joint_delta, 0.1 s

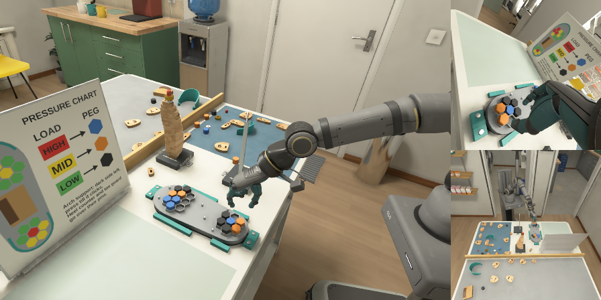R joints -27 34 -22 82 22 30 -13, 620 119 100, 0 0 -100, 99 17 0, 20, tips 13 16 104, 13 62 105, 6 36 62. Torso joints 514. Base. Camera 620 598 596, 9 -81 -58, -99 -15 7

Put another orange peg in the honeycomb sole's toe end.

R495494497506497502503501t500500500i500500500m500500499 B500500500
